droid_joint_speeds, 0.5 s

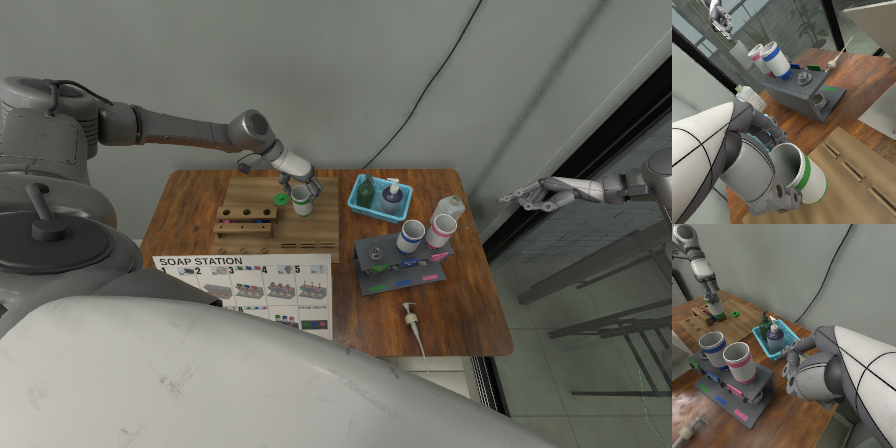R joints 35 44 -21 85 93 -84 -9, 618 -261 300, -47 33 -82, 68 73 -10, 0, tips 27 85 103, 30 114 134, 5 43 70, -11 40 63. L joints 48 69 -83 84 -48 39 92, 543 310 208, 0 1 -100, -18 98 0, 50, tips 13 -18 134, 26 -84 135, 6 -84 135, -11 -47 60. Torso joints 913. Base. Head 22 58. Camera 120 27 847, 49 20 -85, 37 -93 0

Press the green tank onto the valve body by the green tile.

[0.00, 0.00, 0.00, 0.00, 0.00, 0.00, 0.00, 1.00, 0.000, 0.000, 0.000, 0.000, 0.000, 0.000, 0.000, 0.000, 0.000, 0.000, 0.000, 0.000, 0.32, -0.19, -0.20, 0.32, -0.33, -0.08, 0.43, 0.66, 0.000, 0.008, 0.002, -0.002, -0.003, 0.000, 0.001, -0.003, 0.000, 0.000, 0.000, 0.000, 0.000, 0.000, 0.000, 0.000, 0.00, 0.00]
